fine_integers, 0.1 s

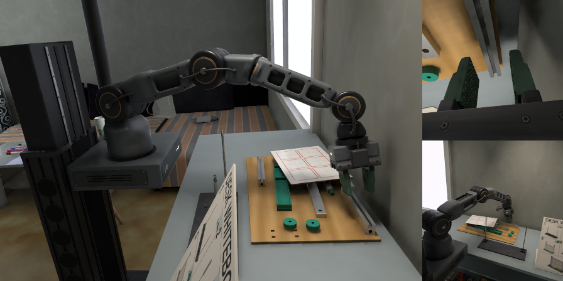R 681 -223 77, 11 -26 -96, 99 6 10, 38. Base. Camera 444 -902 446, -13 94 -33, 99 11 -9
68086,-22350,7702,19907,20815,-1626,3833,0,0,0

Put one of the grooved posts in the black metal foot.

68035,-22614,6479,19634,20557,-1975,3433,6,0,-3
